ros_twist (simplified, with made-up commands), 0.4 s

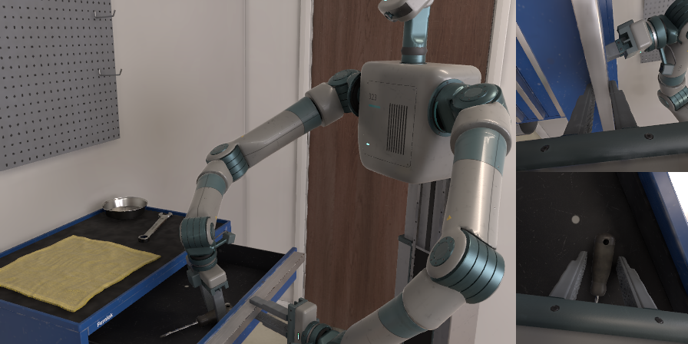R 592 -78 21, -23 -14 -96, -8 99 -12, 50. L 535 32 79, 31 -95 0, 0 0 100, 24. Camera 1065 1019 727, -46 -85 -27, -88 47 0

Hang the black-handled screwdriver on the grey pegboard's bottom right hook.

right_twist: {linear: {x: 0.000, y: -0.001, z: 0.000}, angular: {x: 0.00, y: 0.00, z: 0.00}}
right_gripper: {position: 0.022}
left_twist: {linear: {x: 0.000, y: 0.000, z: 0.000}, angular: {x: 0.00, y: 0.00, z: 0.00}}
left_gripper: {position: 0.000}
